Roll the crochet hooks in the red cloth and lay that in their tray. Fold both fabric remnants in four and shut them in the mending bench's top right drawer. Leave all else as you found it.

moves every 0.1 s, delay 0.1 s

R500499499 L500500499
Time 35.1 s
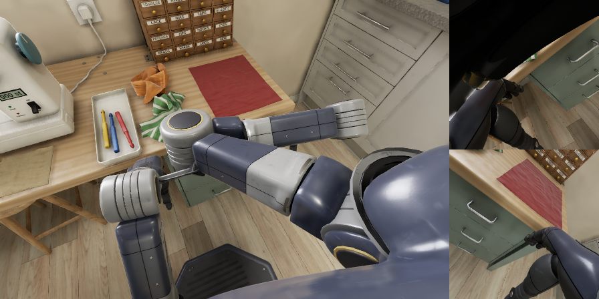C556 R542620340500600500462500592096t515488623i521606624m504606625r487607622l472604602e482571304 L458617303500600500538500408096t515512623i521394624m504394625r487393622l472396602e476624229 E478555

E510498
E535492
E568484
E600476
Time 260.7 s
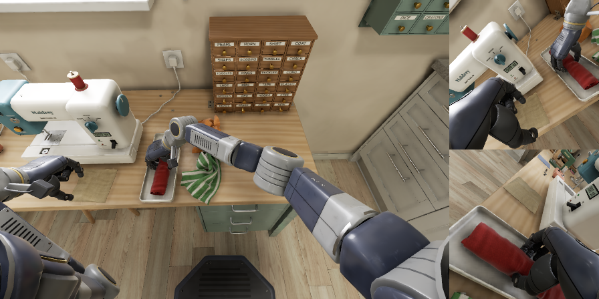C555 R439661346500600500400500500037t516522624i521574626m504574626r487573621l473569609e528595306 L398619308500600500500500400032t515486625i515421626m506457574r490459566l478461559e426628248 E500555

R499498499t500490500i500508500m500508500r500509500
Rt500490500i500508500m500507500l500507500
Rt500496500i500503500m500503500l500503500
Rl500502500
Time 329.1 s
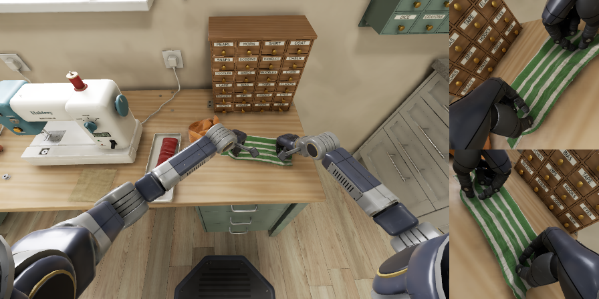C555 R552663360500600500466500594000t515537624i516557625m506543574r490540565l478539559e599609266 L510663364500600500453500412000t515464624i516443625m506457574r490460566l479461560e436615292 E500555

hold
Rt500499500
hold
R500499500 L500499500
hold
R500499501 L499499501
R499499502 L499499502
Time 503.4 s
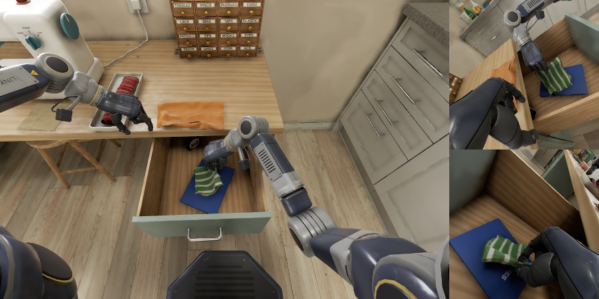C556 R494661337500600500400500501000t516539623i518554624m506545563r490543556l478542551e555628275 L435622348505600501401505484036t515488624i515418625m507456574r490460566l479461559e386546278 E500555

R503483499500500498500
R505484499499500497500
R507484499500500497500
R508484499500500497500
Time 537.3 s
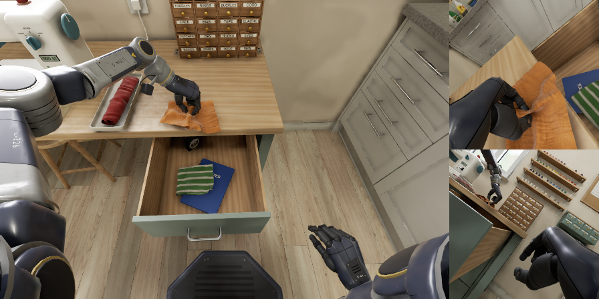C556 R563647278475567570477425563006t516532624i516561625m506543575r490540566l479539559e512619221 L472629376500600500400500497000t516461621i517444623m506457567r490460560l479461554e419559310 E500555

Lt499503502i499496502m500500499l500499499
Lt499506502i499494502m500500502r500500502l500500502
Lt499510502i499491502m500500505r499499505l500501505
L500503499t499511502i499491502m500500504r500500505
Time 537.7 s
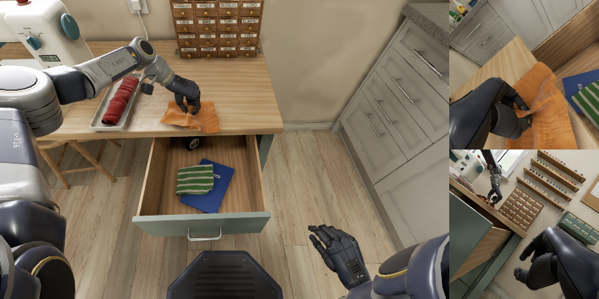C556 R563647278475567570477425563006t516532624i516561625m506543575r490540566l479539559e512619221 L472629376500600500400500497000t516463623i516442623m506457567r490460560l479460554e419559310 E500555

L500503499t500511502i499490502
L500503499t500510502i499491502m500500502r500500502l500500502
Lt500509501i498491502m500500502r500500502
L500503499m500500502l500500502
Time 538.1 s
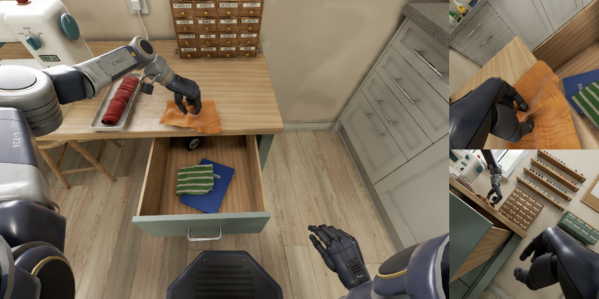C556 R563647278475567570477425563006t516532624i516561625m506543575r490540566l479539559e512619221 L472629376500600500400500497011t515471624i516435625m507457571r490459564l478461558e419559310 E500555

Lt500504500i498495501m500500502
L500503499t501500500i499498500m500500503
L500502499t501491499i501506499m500500501l501500499
Lt501484497i502513497m500500498r500500497l501500497
Lt502478494i503519494m500500497
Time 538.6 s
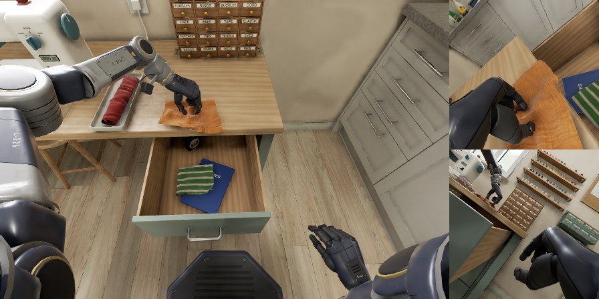C556 R563647278475567570477425563006t516532624i516561625m506543575r490540566l479539559e512619221 L472629376500600500400500497013t515474624i515434625m507457573r490459566l478461560e419559310 E500555

L500502499t501485495i502513495m500500497r500500497l501500497
Lt501495499i501504499m500500497r500500497l501499497
L500501499t500499500i500501500m500500497
L500502499t500501501i500499501m500500497r500500497l500500498
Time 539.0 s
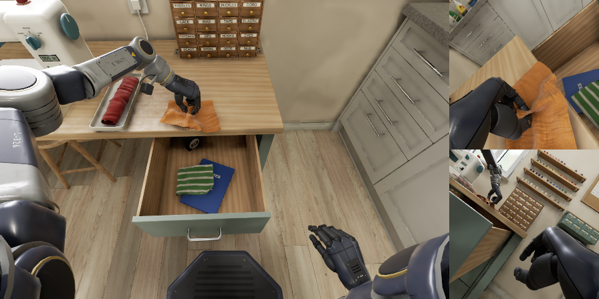C556 R563647277475567570477425563006t516532624i516561625m506543575r490540566l479539559e512619221 L472629376500600500400500497000t516461622i517445623m507457570r490460562l479461556e419559310 E500555

Lt499502501i499498501m500500497r500500497l500500498
Lt499503501i499497501m500499498r499499498l500499499
Lm500499500r499499500l500499500
Lt500503501i499496501m500500502l500500501
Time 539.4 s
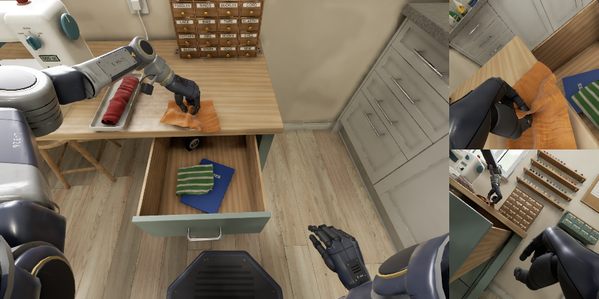C556 R563647278475567570477425563006t516532624i516561625m506543575r490540566l479539559e512619221 L472629376500600500400500497000t515462623i516444623m507456566r490459559l479459553e419559310 E500555

Lt500505502i499494502r500500502l501501502
Lt500507502i499493502m499500502r500502504l501502503
Lt500508502i499492502m499500502r500501506l500501505
Lt500508501i499492502m500500502
Lt500508501i499492502m500500502
Lt500508501m500500502
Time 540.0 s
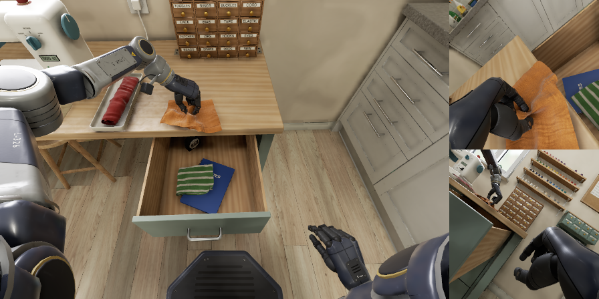C556 R563647278475567570477425563006t516532624i516561625m506543575r490540566l479539559e512619221 L472629376500600500400500497004t515467624i516440624m506456569r490460565l479461558e419559310 E500555

Li498492501m500500502r500500501
Lt500505501i498492501m500500502
Lm500500502
Li498494502m500500502
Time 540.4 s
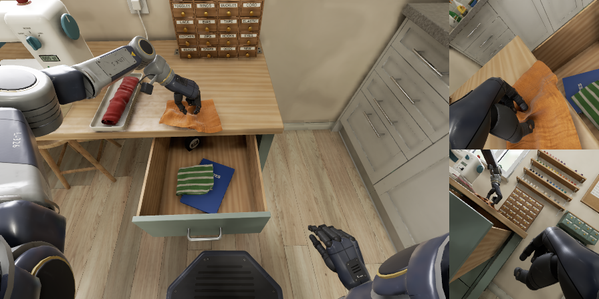C556 R563647278475567570477425563006t516532624i516561625m506543575r490540566l479539559e512619221 L472629376500600500400500497010t515471624i515436625m506456572r490460566l478461559e419559310 E500555

Lt500497500i500501500
Lt501489498i501508498m500500498r500499498l501500498
L500503499t502481495i503516495m500500497r500500497
L500502499t502481494i503518494m500500497r500500497l501500497
L501500498t501487495m500500497r500500497
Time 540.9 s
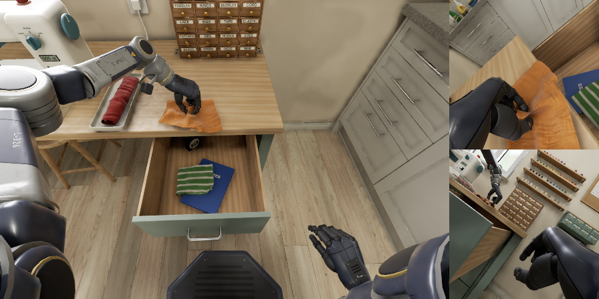C556 R563647278475567570477425563006t516532624i516561625m506543575r490540566l479539559e512619221 L472629376500600500400500497000t515463623i516443623m507456572r490460564l479461558e419559310 E500555

Lt501488496i502511496m500500497r500500497l501500498
L500500499m500500497r500500497l500500498
L500501499t501487495i502512495m500500497r500500497l500500498
Lt501487495i502513495m500500497l500500498
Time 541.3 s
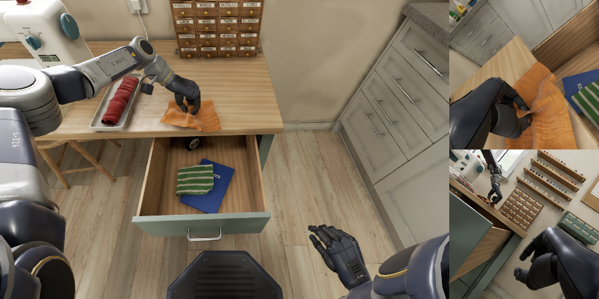C556 R563647277475567570477425563006t516532624i516561625m506543575r490540566l479539559e512619221 L472629376500600500400500497000t516461622i517445623m507456568r490460561l479461555e419559310 E500555

Lm500500497r500499497l500499498
Lm500500497
L500502499t501486495m500499498l500499499
Li502513495m500499498r500499499l500499499
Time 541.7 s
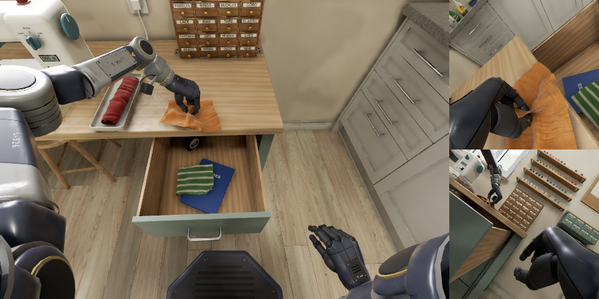C556 R563647277475567570477425563006t516532624i516561625m506543575r490540566l479539559e512619221 L472629376500600500400500497000t516461622i517445623m507456564r490459558l479460552e419559310 E500555

hold
Li502514495l500499499
Lr499499499
L500502499t501485494
Li502514494r500499499
L500502499r500499499
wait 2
L500501499
L500499499
L500497499
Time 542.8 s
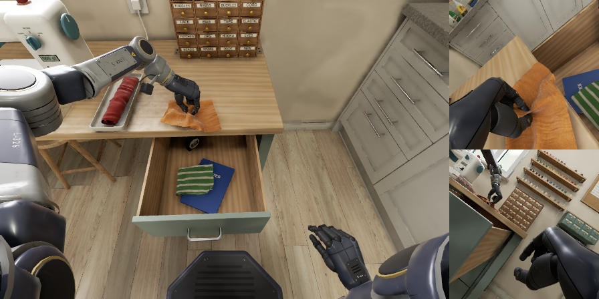C556 R563647278475567570477425563006t516532624i516561625m506543575r490540566l479539559e512619221 L472629376500600500400500497000t516461623i517445624m507455562r490457556l478458551e419559310 E500555

L500495499
L500492499
L500490499
L500490499
